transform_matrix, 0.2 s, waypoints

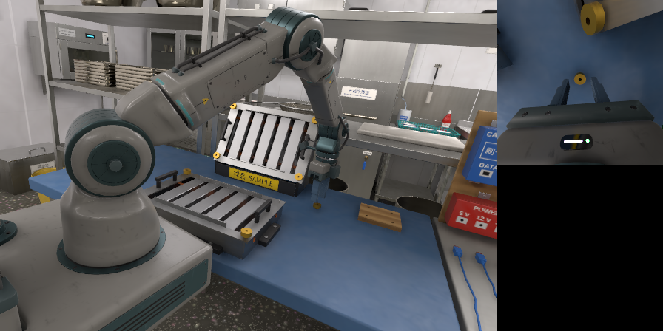R 655 -137 863, 1 0 -100, 99 -10 1, 42. Base. Camera -158 -400 1221, 79 53 -32, 58 -81 11
matrix: 0.104 0.994 0.011 0.655 0.995 -0.104 0.000 -0.137 0.001 0.011 -1.000 0.863; gripper: 0.042
base: 0.000 0.000 0.000

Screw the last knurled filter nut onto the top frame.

matrix: 0.105 0.994 0.009 0.654 0.994 -0.104 -0.008 -0.138 -0.007 0.010 -1.000 0.847
